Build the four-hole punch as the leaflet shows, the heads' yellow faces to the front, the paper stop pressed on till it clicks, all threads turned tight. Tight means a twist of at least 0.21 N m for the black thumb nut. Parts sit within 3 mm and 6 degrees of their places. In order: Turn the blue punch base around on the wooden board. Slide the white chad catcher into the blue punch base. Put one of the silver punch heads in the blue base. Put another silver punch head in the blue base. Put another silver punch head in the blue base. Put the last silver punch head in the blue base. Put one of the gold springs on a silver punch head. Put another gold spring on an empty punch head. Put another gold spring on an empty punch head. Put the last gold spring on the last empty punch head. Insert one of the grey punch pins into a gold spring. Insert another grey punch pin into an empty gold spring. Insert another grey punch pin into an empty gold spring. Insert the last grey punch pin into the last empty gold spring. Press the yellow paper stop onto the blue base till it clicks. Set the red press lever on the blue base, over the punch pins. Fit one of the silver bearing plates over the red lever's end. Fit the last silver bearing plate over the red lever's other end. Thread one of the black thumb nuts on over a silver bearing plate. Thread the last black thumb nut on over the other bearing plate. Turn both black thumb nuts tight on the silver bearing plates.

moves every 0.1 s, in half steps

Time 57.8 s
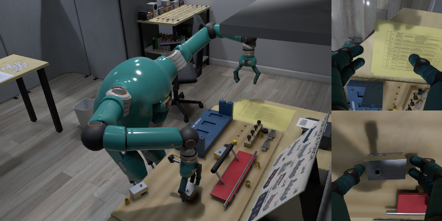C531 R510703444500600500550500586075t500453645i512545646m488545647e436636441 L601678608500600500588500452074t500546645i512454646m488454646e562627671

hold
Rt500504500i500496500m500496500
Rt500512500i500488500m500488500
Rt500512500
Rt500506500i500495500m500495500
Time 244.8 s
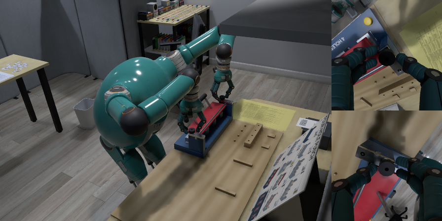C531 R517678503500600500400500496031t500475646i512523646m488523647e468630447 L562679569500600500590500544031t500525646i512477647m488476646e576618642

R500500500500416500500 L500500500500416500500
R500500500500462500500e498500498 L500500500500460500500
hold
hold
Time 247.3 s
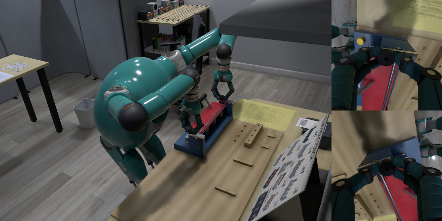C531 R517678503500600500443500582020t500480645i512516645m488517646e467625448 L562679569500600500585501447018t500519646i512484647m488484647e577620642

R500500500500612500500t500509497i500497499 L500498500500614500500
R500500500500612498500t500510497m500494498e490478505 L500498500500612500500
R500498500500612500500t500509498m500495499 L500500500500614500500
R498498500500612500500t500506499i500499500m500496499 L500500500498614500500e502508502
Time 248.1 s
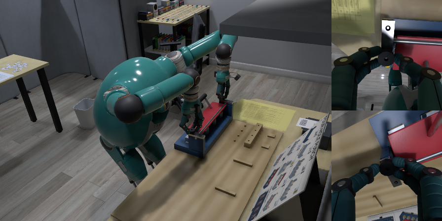C531 R517678503500600500586500551020t500481646i512517646m488518646e465618450 L562679569500600500439500421018t500519646i512484647m488484647e579624641

R500500500500612498500 L502498500500614500500
R502500500500614500500t500507498i500497500m500494499e494482506 L502500500500614500500e502508500
R502498500500612500500 L502498500498614500500
R502498500500612500500 L502498500500614500500
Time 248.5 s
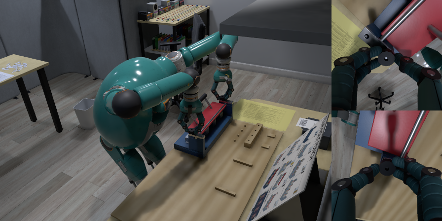C531 R517678503500600500596500471020t500480646i512517646m488517646e463615451 L562679569499600500400499493018t500519646i512484647m488484647e579626641

R502500500500612500500e495480508 L502500498500614500500e504508498
R500500500498612500500 L502498498500614500500
R500500500498612500500 L502498498498614500500
R500500498500612500500e495482508 L502498498500614500500e504508498
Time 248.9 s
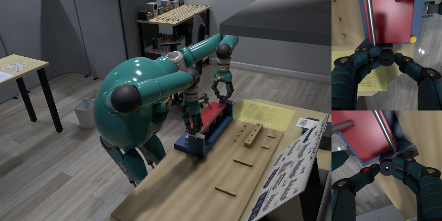C531 R517678503500600500544500410018t500481646i512516646m488517646e463611453 L562679569499600500428499569018t500519646i512484647m488484647e580629641

R500500498500490500500 L500500498500490500500
hold
hold
Li500506498m500508497
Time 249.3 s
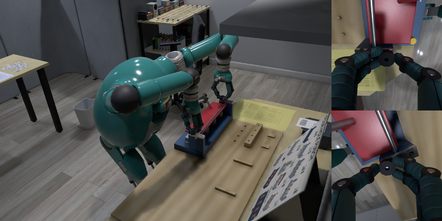C531 R517678503500600500557500418018t500481646i512517646m488516646e463611453 L562679569499600500418499558017t500519646i512486646m488484647e580628641

hold
R500500500500502500500t500507497i500496498m500496498
R500500500500530500500t500509497i500495498m500495498
R500500500500562500500i500494498
R500500498500580500500t500508497i500496498
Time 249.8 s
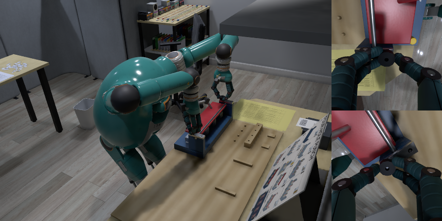C531 R517678503500600500537500407018t500481645i512516646m488516646e463610453 L562679569499600500419499558017t500519646i512486646m488484647e580628641

R500500498500586500500i500495498m500494498e495484508
R500500500500490500500t500509497 L500500500500500500500
hold
hold
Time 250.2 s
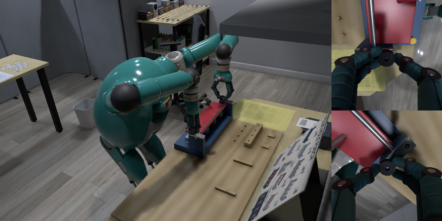C531 R517678503499600500527500404018t500481645i512517646m488516646e463610453 L562679569499600500419499558017t500519646i512486647m488484647e580628641

hold
hold
hold
R500500500500502500500t500517493i500488496m500489496 L500500500500504500500t500480492i500512496m500514495
R500500500500526500500t500527486i500480491m500480491 L500500500500526500500t500471486i500519492m500521491
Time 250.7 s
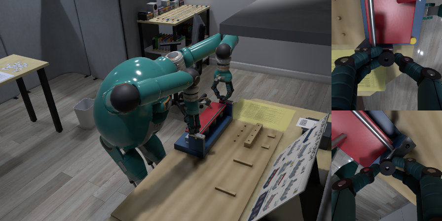C531 R517678503500600500526500403017t500482645i512517646m488515646e462610453 L562679569499600500420499559017t500519646i512486647m488484647e580628641

R500500500500550500500t500531483i500476489m500477489 L500500500500550500500t500469483i500522490m500523489
R500500498500562500500t500531483i500476489m500476489 L500500498500562500500t500471484i500522490m500522490
R500500498500562500500t500528486i500479491m500478490 L500500498500562500500i500521490
R500498498500540500500t500531483i500477489m500476488 L500500498500540500500t500472485m500521491e500498500
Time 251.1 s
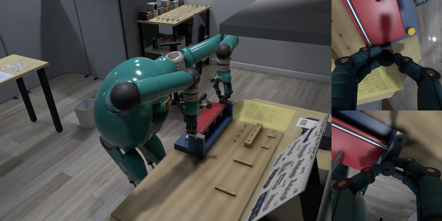C531 R517678503500600500486500401015t500483645i512515645m488515646e462609454 L562679569499600500449499586015t500518646i512485647m488484646e581630640

L500500498500516500500
R500500498500504500500
Lt500471484i500522490m500522490
Rt500524489i500482493m500481492 Lt500477489i500517493m500517493
Rt500508497i500494498m500493498 Lt500492497i500506498m500506498
Rt500499500i500501500m500501500 Lt500501500i500499500m500499500
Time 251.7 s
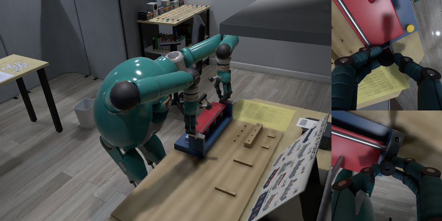C531 R517678503500600500479500402017t500482645i512515645m488515646e462609454 L562679569500600500454500589017t500519646i512485647m488484647e581629641

Rt500498500i500502500m500502500 L500502498t500502500i500498500m500498500
R498502500t500498500i500504500m500503500 Lt500503500i500497500m500497500
Rt500497500i500505500m500504500 Lt500503500i500496500m500496500
Rt500488500i500514501m500514501 L500496500t500511499i500487500m500487500
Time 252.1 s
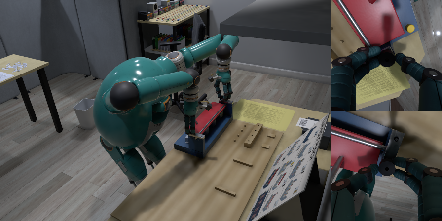C531 R517679503500600500479500402024t500478645i512520646m488519646e462609454 L562679569499600500455500589024t500523646i512481647m488481646e581630640

R500500500t500480499i500523500m500519500 L500474500t500519499i500480500m500476499
R500496500t500484500i500517501 L500446502500498500500t500516500m500480500
R500472500t500491500 L501428518500486500500t500509500m500489500
R498448500500496500500m500505500 L503424536500476498500m500498500
